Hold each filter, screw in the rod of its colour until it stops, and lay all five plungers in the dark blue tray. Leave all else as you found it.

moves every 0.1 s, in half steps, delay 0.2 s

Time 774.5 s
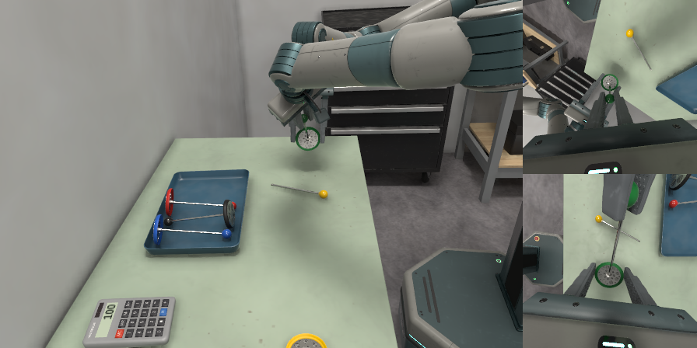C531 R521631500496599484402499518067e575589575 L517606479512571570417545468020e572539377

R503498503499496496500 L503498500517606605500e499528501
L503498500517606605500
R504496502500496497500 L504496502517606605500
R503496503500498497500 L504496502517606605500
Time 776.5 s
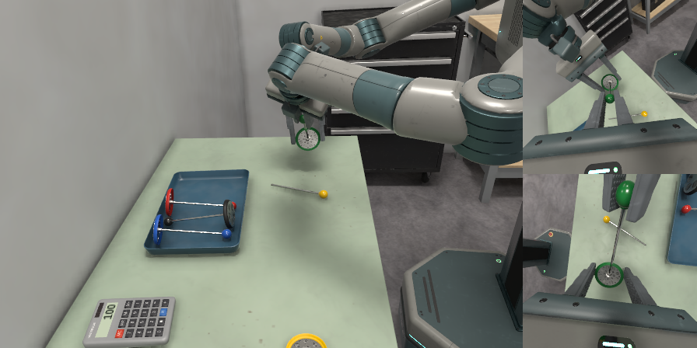C531 R521631500508598482401510507067e572583574 L517606479512570570579536451020e575563377

R504498502500498497500 L503496500517606605500e497518508
L503496500517606605500
L501496501513588587500
L501496501508556555500
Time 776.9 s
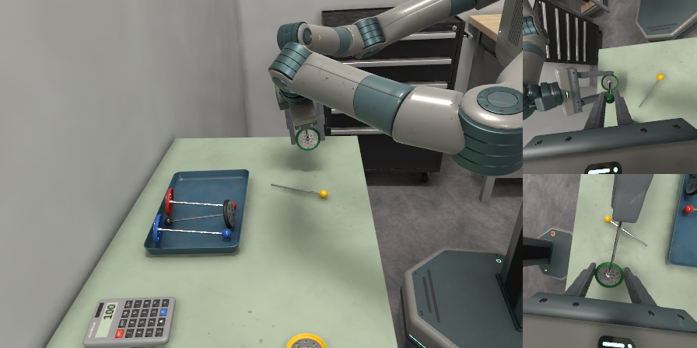C531 R521631500510598482401511506067e572583573 L517606479511570570504570429020e575567378

hold
hold
hold
hold
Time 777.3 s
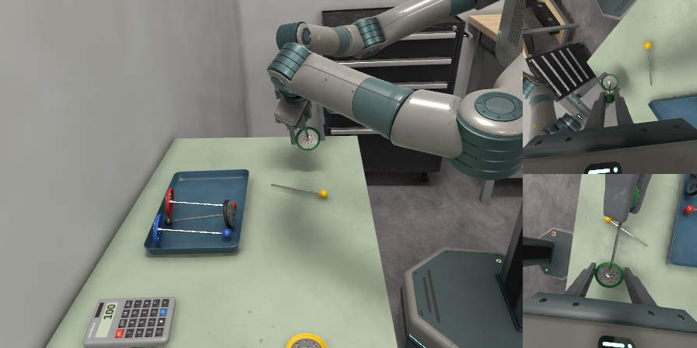C531 R521631500511598482401512506067e572583573 L517606479512570570451565442020e575569379

L503496500499500501513
R503498503
hold
hold
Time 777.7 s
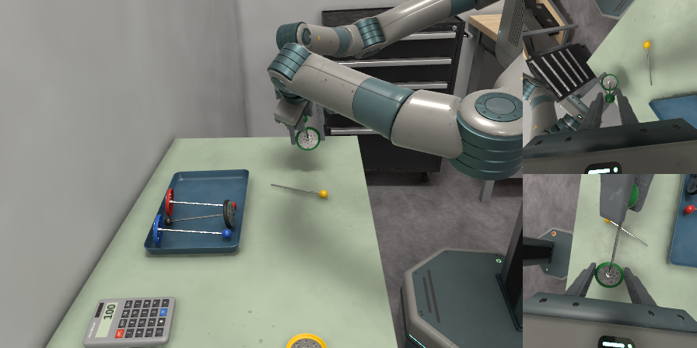C531 R521631500511598482401512506067e572583573 L517606479512571570450565443033e575569378

L504500502500494494500
L503498503495466466500
L504498502489434436500
L503496503484408410500
L504498502483398401500
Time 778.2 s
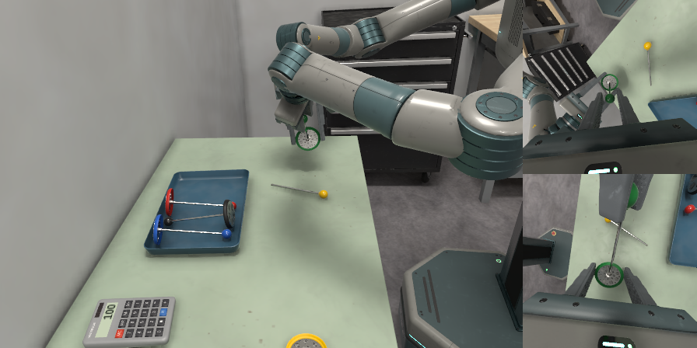C531 R521631501511598482401512506067e572583573 L517606479512570570456567440033e575569378

R501498501500502503500 L503498503483394395500
L503498500483394395500e494478500
R501498501501504504500 L501498501483392395500
L503496500483392395500
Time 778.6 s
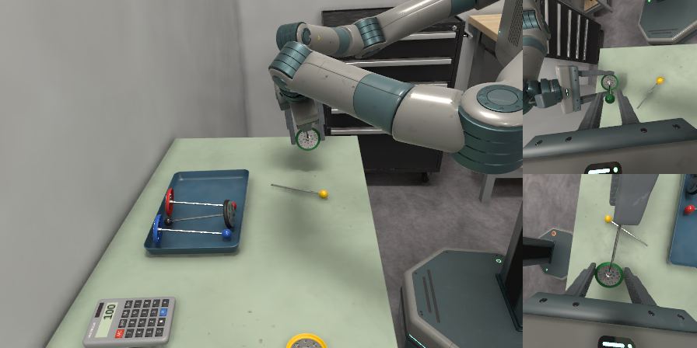C531 R521631500510598482401512506067e572583573 L517606479511571570532564430033e575566378

R504496502500504503500 L503496503483392395500
R504496502500502503500 L504498502483394395500e493476501
R503498503500504503500 L503498503483394395500
R503498503500504503500 L501498501483392395500
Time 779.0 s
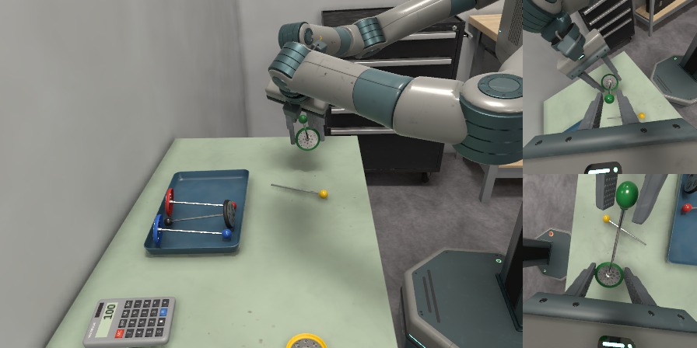C531 R521631500508598482401510508067e572583574 L517606479511571570593517468033e575562377

R501498501500504503500 L501496501481392393500
R501498501501502504500 L501496501483392395500
R501498501501502504500 L504498502483392395500e491470503
L504498502483392395500
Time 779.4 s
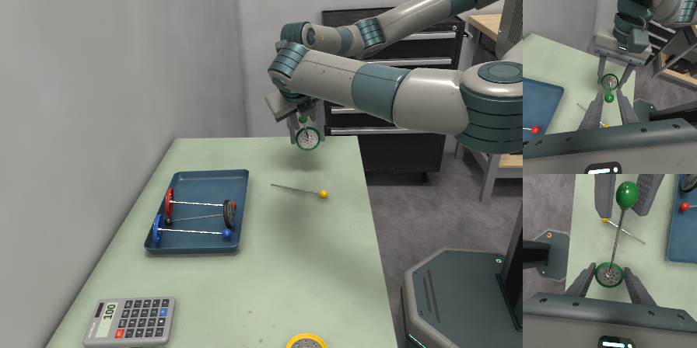C531 R521631501506598482401508510067e572584574 L517606479512571570586457529033e574557376

R504498502500504503500 L503498500483392395500
R504496502498504504500 L503496500481394393500
L503498500481394393500
R501498501500502503500 L503498503481394393500
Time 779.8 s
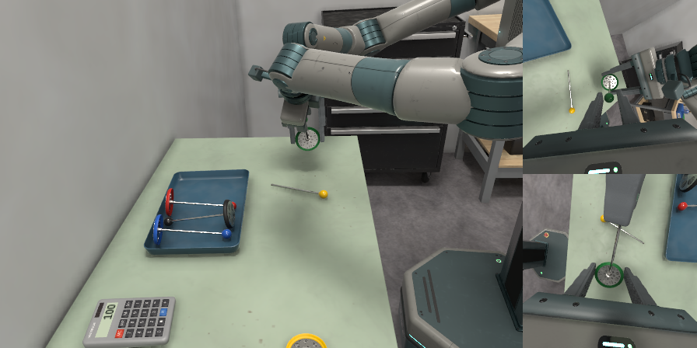C531 R521631500504598483401506512067e572584575 L517606479511570570515429569033e574552376

R501498501500504503500 L503498503481392396500
R501498501501504504500 L503496503481392396500
Re501500501 L504498502483394395500e493466507
R503496500500502503500 L504496502483394395500
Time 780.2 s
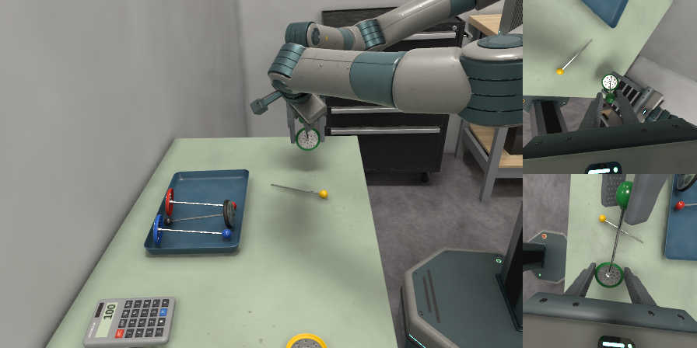C531 R521631501502598483401504514067e573585576 L517606479512570570434453558033e573548376

R501496501500502503500 L501498501481394393500
R501498501 L501498501481392393500
R503498503500502503500 L501498501481392393500
L503496500483396398500
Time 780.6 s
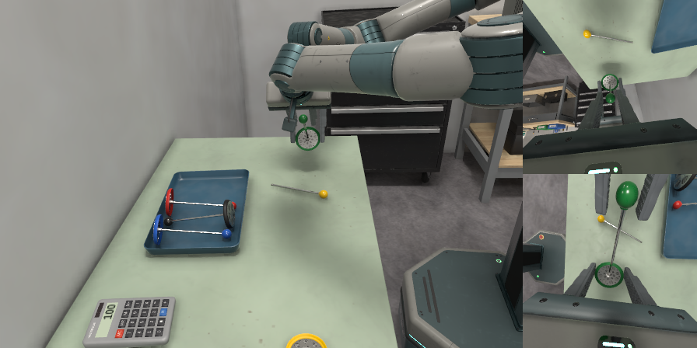C531 R521631500500599483401502515067e573585576 L517606479511570570401511505033e573542376

L504496502488426426500
L504496502494460459500
L503498503498486486500
hold
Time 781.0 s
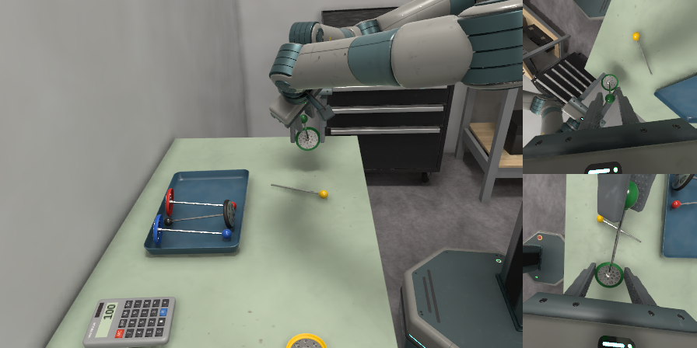C531 R521631501499599483401501516067e573585577 L517606479511571570436559451033e572537377

hold
hold
L504498502500500500467
hold
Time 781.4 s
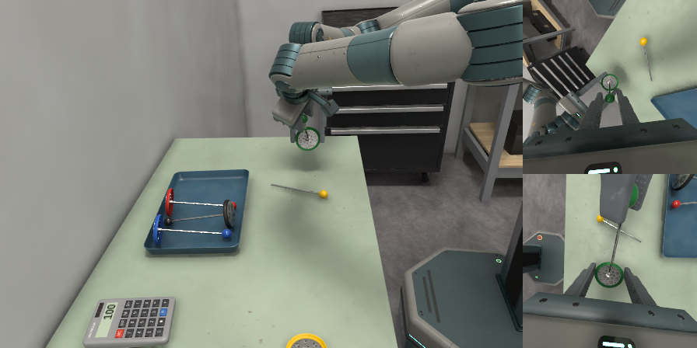C531 R521631501499599483401501516067e573585577 L517606479511570570443563446033e572536377

hold
hold
L503498503501516516500
L503498503507550548500
R503498500499498499500 L504498502512580580500
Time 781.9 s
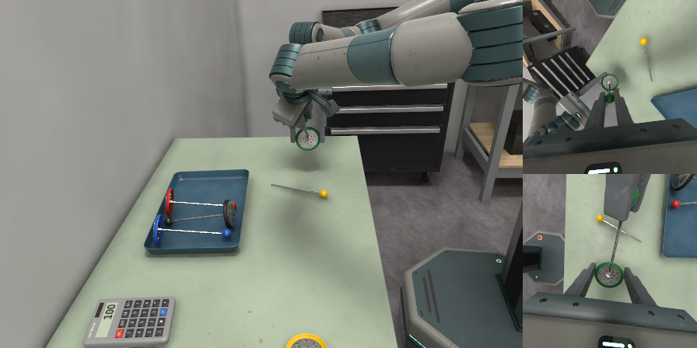C531 R521631501499599483401501516067e573585577 L517606479511570570444563446020e572536377

R503498500500498497500 L504498502516600598500
R503498500500498497500 L503498500517606605500
R501496501500498497500 L504498502519608607500
L504498502519608607500
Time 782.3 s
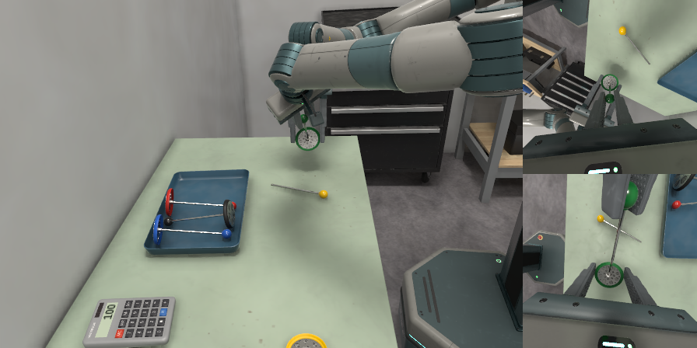C531 R521631500499599483401502515067e573585577 L517606479511571570410537477020e572540377

R503496503500498497500 L503498503517606605500e497528503
R504496502499498496500 L504498502517606605500
L504498502517608605500
R501496501 L504496502517608605500
